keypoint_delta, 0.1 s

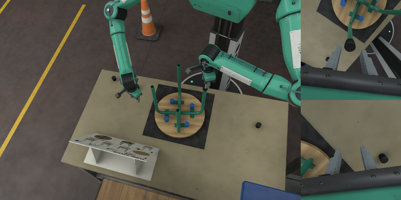R -250 1316 749, 1 100 0, -75 1 66, 43. L 148 1049 666, 0 100 1, -14 -1 99, 42. Base. Camera 1431, -10 87 48, 99 12 0

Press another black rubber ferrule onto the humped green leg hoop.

R500500500500500500500500500 L517497501487499497511499503 B500500500
